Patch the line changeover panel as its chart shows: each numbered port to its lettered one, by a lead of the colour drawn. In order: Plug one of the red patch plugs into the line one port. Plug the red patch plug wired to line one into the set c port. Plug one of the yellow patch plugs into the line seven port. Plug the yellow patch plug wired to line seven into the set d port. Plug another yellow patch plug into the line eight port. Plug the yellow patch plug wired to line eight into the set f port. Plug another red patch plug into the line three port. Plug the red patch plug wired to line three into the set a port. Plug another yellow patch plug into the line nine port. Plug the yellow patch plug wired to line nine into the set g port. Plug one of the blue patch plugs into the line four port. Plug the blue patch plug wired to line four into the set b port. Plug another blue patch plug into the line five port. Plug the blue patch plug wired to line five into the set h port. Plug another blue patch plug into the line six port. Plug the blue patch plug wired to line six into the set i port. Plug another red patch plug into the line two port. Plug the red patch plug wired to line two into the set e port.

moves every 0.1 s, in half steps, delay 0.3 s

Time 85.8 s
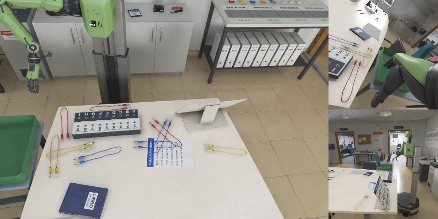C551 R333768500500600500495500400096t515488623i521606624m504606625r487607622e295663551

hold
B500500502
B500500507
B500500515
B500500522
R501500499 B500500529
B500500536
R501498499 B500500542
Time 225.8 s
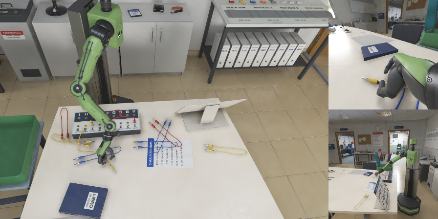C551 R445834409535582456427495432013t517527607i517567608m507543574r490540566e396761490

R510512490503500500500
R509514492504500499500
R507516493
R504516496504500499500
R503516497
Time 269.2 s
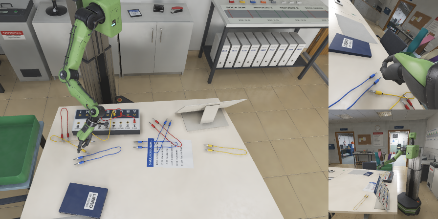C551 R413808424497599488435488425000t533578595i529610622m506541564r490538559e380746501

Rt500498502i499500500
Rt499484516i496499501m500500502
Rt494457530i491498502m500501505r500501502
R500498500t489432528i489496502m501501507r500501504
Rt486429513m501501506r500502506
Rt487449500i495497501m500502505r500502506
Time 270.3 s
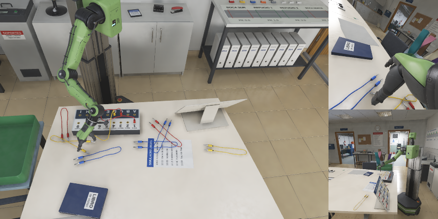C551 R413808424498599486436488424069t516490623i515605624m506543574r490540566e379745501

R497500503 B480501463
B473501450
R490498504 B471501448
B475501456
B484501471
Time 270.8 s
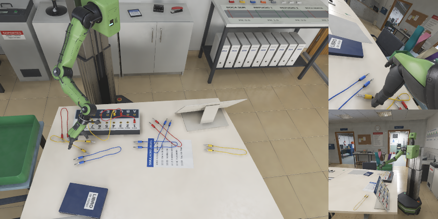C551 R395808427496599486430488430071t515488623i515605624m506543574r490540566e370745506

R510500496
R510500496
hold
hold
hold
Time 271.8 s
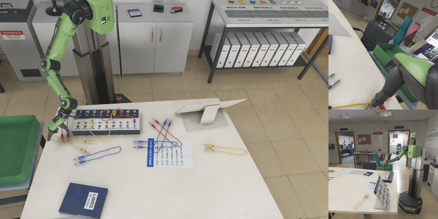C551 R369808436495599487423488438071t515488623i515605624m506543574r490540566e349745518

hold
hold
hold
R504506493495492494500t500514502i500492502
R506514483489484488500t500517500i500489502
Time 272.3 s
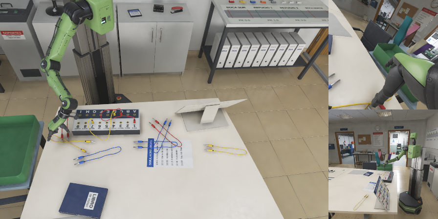C551 R369808436495599487423488438071t515488623i515605624m506543574r490540566e349745518

R508520476484476483500t500516496i500487501
R511522473478468477500t500511489i500489494
R515520481478464471500t501511484i500490490
R523520492481462468500t501510487i501488483
R543522514487466466500t501513492i501489487
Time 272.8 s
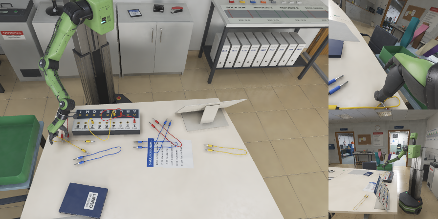C551 R371811431507597477431489429046t515506621i515592626m506543574r490540566e347745520

R561526533494474467500t501510497i501490492
R558522536498482474500t501504499i501491498
R542514527499488482500i500495500
R522508515t500499500i501495500
hold
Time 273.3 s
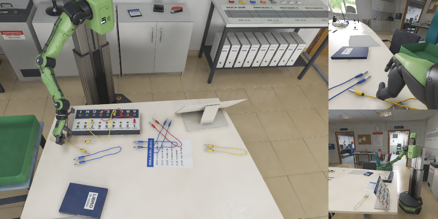C551 R383817434542587473452496412020t517523606i517573607m506543574r490540566e340744525

R501500501t500503500
Rt500504500
Rt500501500i500499500
Rt500505498i500494498m500500498r500500498
R500506500t500501500i500498500m500500499r500500499
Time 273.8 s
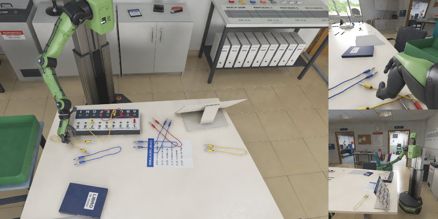C551 R387818436548584474455498411016t517524606i518567607m506543574r490540566e341746528

R500518500t501506498i501495498m500500498r500500498e500518500
R500532500499500499500t500499501i499503501m500500501r500500501e497534500
R500538500t500499501e496540498
R500532500e497532500
R501516501500500500500
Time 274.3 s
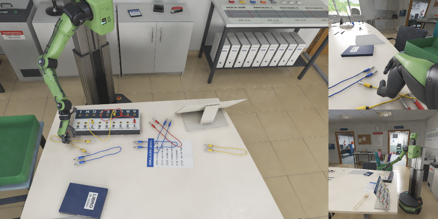C551 R387821437548584474455498411009t517529605i518563606m506543573r490540565e341748528

R501504501
hold
hold
hold
R513510493
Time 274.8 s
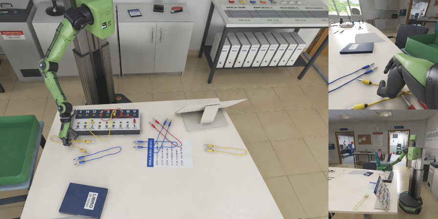C551 R387827437548584474455498411012t517527606i517566607m506543574r490540566e341754528

R526520487
R536526483
R539528483
R536526483501500501500
R529522484
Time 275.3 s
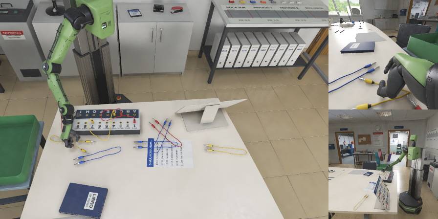C551 R391830435549584474455498411012t517527606i517566607m506543574r490540566e345757527

R522518488
R517516492501500499500
R514514492
R511518495
R507520496
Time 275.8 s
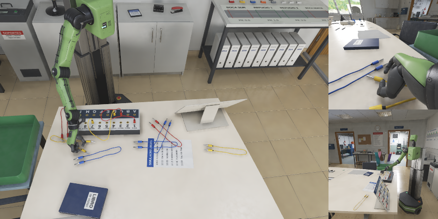C551 R399836431548584475456499410012t517527606i517566607m506543574r490540566e359762525

R504520496
R503512497500500500500
hold
hold
Rt500504500i500496500
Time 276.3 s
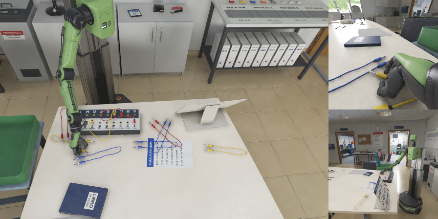C551 R402841429549584476456500410012t517528606i517566607m506543574r490540566e366763522

hold
Rt500504500i501496500
R499502501t500503500i501496500
Ri501496500
Rt500502500i500496500
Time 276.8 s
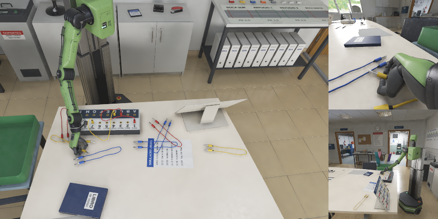C551 R402841429549584476456500410008t518531606i518563607m506543574r490540566e367763522

Rt500502500i500496500
Rt500500499i500499500
Rt500503498i501496498m500500498r500500498
Rt500504498i501495498m500500497r500500497
Rm500500497
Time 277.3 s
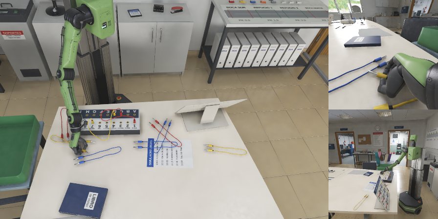C551 R402841429549584476456500410003t518533606i518559608m506543574r490540566e367763522

Rm500500497r500500497
Rt500504498m500500497r500500497
Ri500495498m500500497
Rm500500497r500500497
Rt500506498i501493497m500500497
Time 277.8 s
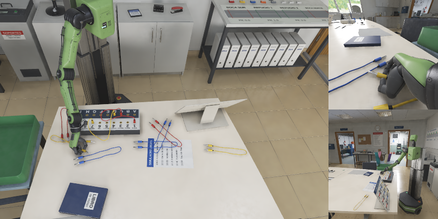C551 R402841429549584476456500410002t518534606i519558608m506543570r490541562e367763522

R500492500t501513494i502488493r500501498
R499478499t502520489i504482488m500501498r500501498
R496464498496500498500t503519489i504483489m500501498
R492458500493498496500t502514493i503487492m500501498r500501498
R480460497488492493500t501509496i502491495m500501497r500501498
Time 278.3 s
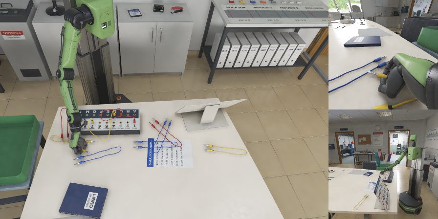C551 R402840429549584476456500410001t517535606i518557607m507544566r490541559e366763522

R473466495483486488500t501508496m500501498
R468470498482482484500r500501499
R466470502482480481500
R464468506484478480500
R466462510485476481500
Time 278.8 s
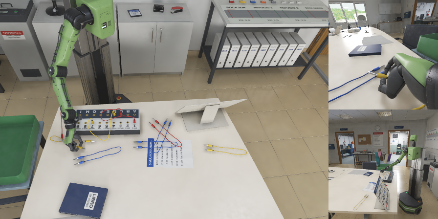C551 R397830428556578472462494408002t517534606i519557607m507545562r490543556e355760524

R468456513486474480500
R470454515488474481500t501510495i501490495m500500501
R471448519488472481500
R471442522491470481500t502510495i502491495
R471436525491468481500i502490495
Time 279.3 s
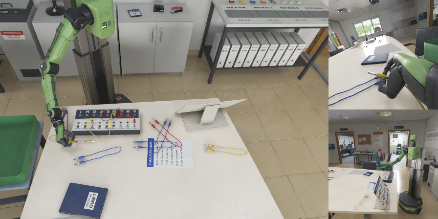C551 R388819431575562476482485403002t517534606i519557607m507546562r490543556e343754524

R474432525491468481500t502512493i502488493
R475428526494466481500t502515492i502486491
R477422525495466483500t502517490i503485490
R479420525495466486500t503518490i504483489
R481418523495466486500t503520488i503481487
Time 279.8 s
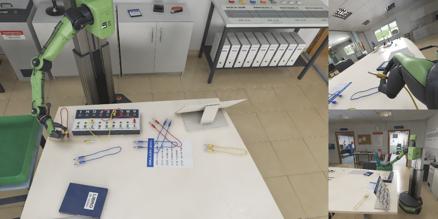C551 R381801438588546495507477403002t518535606i518557608m507546563r490543556e335745521

R482416522495466489500
R487416518495468489500i504482488
R490414515493468490500
R491412514493468490500
R495412513492470491500
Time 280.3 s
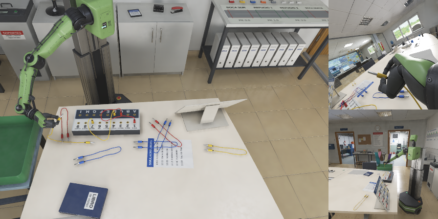C551 R375779445591536522533470411001t518535606i519557607m507546563r490543556e331734515

R498412510492472491500
R500412508490472493500
R503410506489474494500
R506410503487476495500
R507410502485478495500
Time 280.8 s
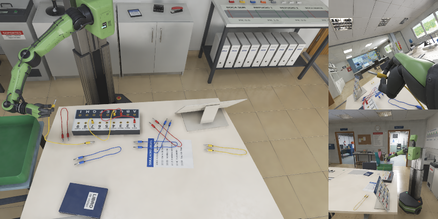C551 R373755448584532544554461425001t518535606i519557607m507546563r490543556e330723508

R510410499483480494500t503518489i504483489
R513410499483482494500t502514492i503487492m500500499
R514412500482484495500t502509495i502491495m500500498r500501499
R514412500480486497500t501509496m500500499
R516412499480488497500i502492496
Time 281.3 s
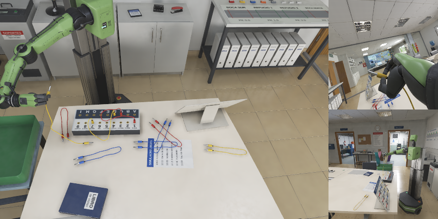C551 R374730449575535556566449445001t518535606i519557607m507546563r490543556e332711502

R516414499479490495500m500500501r500499501
R513422502482492495500
R511430503483494497500
R511440503485496495500
R510448505486496497500
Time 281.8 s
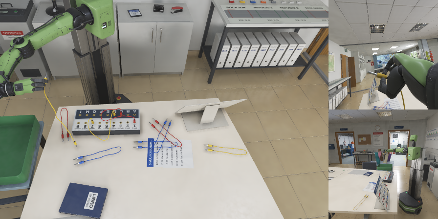C551 R378707449569544557570438464002t518534606i520557608m507546562r490543555e333699498

R507458504489496497500
R504468504492498497500
R501482501
hold
R500500500500500500500
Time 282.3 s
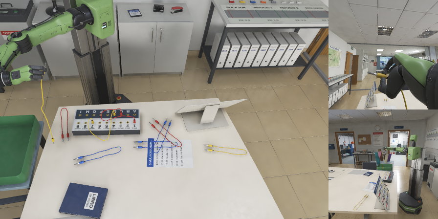C551 R380693450568550554569432476002t518534606i520557608m507546562r490543556e333691498

hold
R501500501
hold
hold
hold
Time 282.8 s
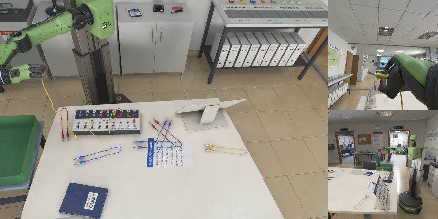C551 R380692450568550554569431476002t518534606i520557608m507546562r490543556e333690498

hold
hold
hold
hold
hold
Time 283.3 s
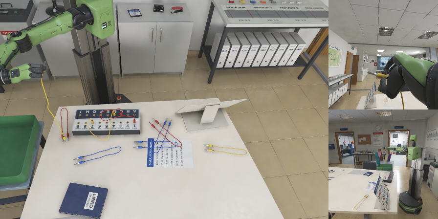C551 R380692450568550554569431476002t518534606i520557608m507546562r490543556e333690498

hold
hold
hold
Rt502509496
hold
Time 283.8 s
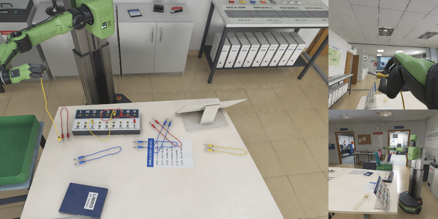C551 R380692450568550554569431476002t518534606i520557608m507546562r490543556e333691498

hold
hold
hold
hold
hold
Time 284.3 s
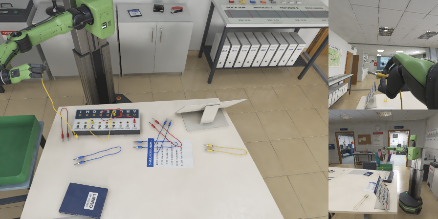C551 R380692450568550554569431476002t518534606i520557608m507546562r490543556e333691498

hold
hold
hold
hold
hold
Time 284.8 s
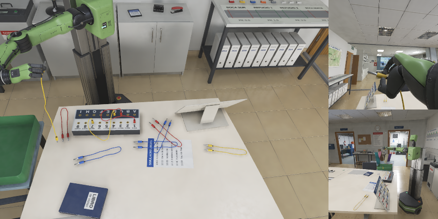C551 R380692450568550554569431476002t518534606i520557608m507546562r490543556e333690498

hold
hold
hold
hold
hold
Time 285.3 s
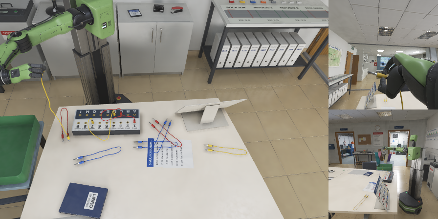C551 R380692450568550554569431476002t518534606i520557608m507546562r490543556e333690498

hold
hold
hold
hold
hold
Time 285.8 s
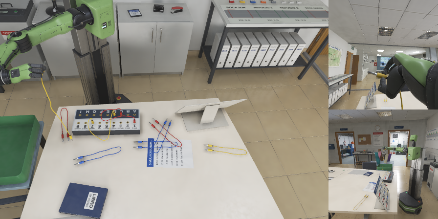C551 R380692450568550554569431476002t518534606i520557608m507546562r490543556e333690498

hold
hold
hold
hold
hold
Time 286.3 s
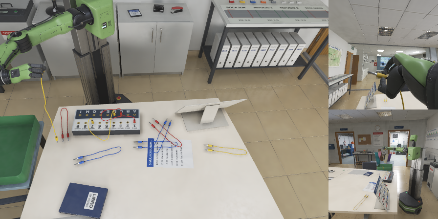C551 R380692450568550554569431476002t518534606i520557608m507546562r490543556e333690498

hold
hold
hold
Rt503509496
hold
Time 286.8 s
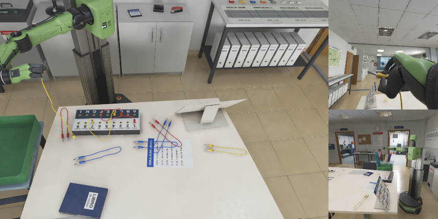C551 R380692450568550554569431476002t518534606i520557608m507546562r490543556e333690498

hold
hold
hold
hold
hold
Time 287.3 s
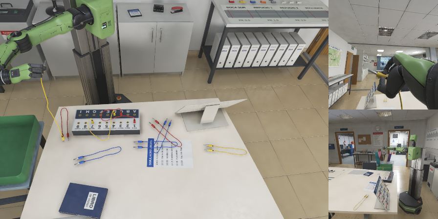C551 R380692450568550554569431476002t520534606i520557608m507546562r490543556e333690498

hold
hold
hold
hold
hold
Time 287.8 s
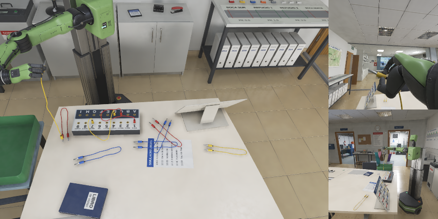C551 R380692450568550554569431476002t520534606i520557608m507546562r490543556e333690498

hold
hold
hold
hold
hold
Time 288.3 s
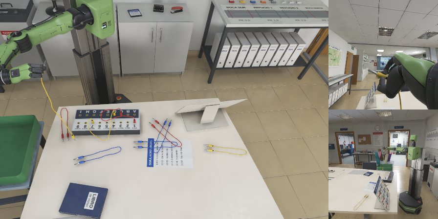C551 R380692450568550554569431476002t520534606i520557608m507546562r490543556e333690498

Rt500509496
hold
hold
hold
hold
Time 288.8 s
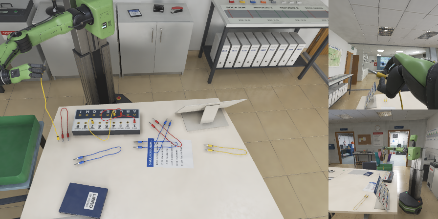C551 R380692450568550554569431476002t520534606i520557608m507546562r490543556e333690498

hold
hold
hold
hold
hold
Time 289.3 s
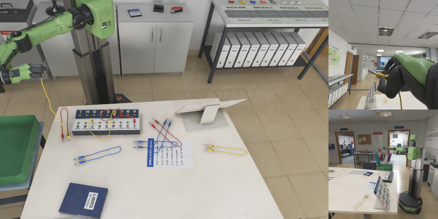C551 R380692450568550554569431476002t519534606i520557608m507546562r490543556e333690498

hold
hold
hold
hold
hold
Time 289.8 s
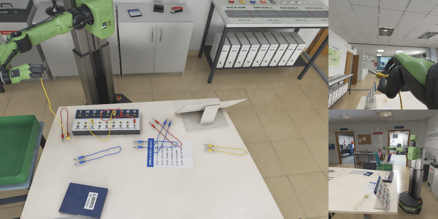C551 R380692450568550554569431476002t519534606i520557608m507546562r490543556e333690498

hold
hold
hold
hold
hold
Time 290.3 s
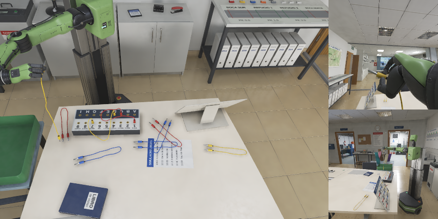C551 R380692450568550554569431476002t519534606i520557608m507546562r490543556e333690498

hold
hold
hold
hold
hold
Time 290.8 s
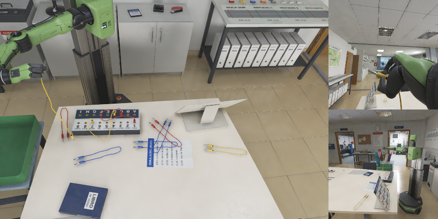C551 R380692450568550554569431476002t519534606i520557608m507546562r490543556e333690498

hold
hold
hold
hold
hold
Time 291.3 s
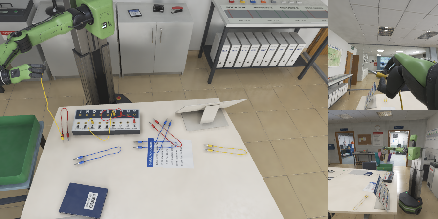C551 R380692450568550554569431476002t519534606i520557608m507546562r490543556e333690498

hold
hold
hold
hold
hold
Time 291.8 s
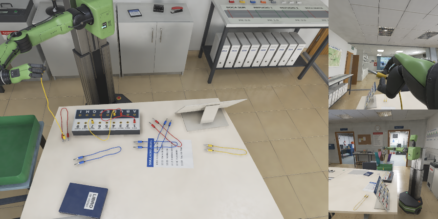C551 R380692450568550554569431476002t519534606i520557608m507546562r490543556e333690498

hold
hold
hold
hold
hold
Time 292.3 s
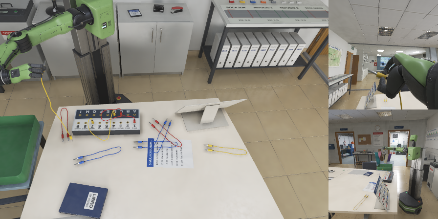C551 R380692450568550554569431476002t519534606i520557608m507546562r490543556e333690498

hold
hold
hold
hold
Rt500509496i501491495
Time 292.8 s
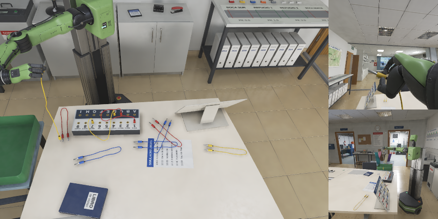C551 R380692450568550554569431476002t519534606i520557608m507546562r490543556e333690498

hold
hold
hold
hold
hold
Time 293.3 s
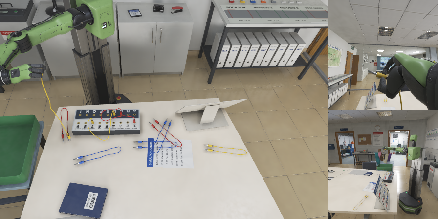C551 R380692450568550554569431476002t519534606i520557608m507546562r490543556e333690498

hold
hold
hold
hold
hold
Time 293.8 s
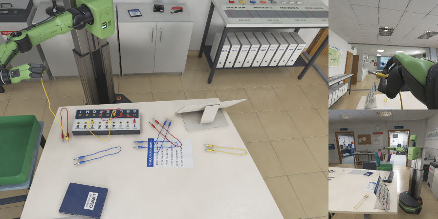C551 R380692450568550554569431476002t519534606i520557608m507546562r490543556e333690498

hold
hold
hold
hold
hold
